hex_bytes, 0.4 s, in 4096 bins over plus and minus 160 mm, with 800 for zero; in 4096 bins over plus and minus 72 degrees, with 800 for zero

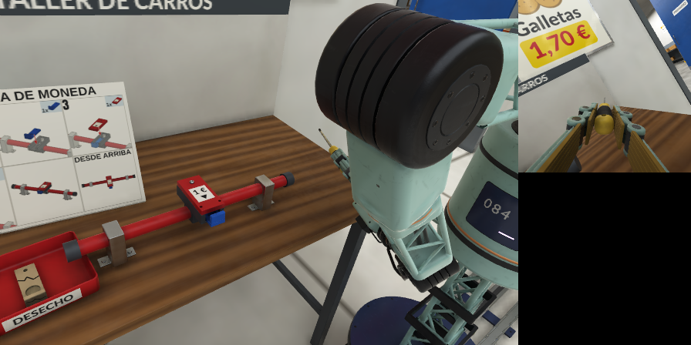R 281 464 790, -29 -4 96, 74 63 25, 32. Base. Camera 1420, 7 55 83, 99 -12 0

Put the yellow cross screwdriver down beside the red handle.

5618528A19826D7558FFF800800800
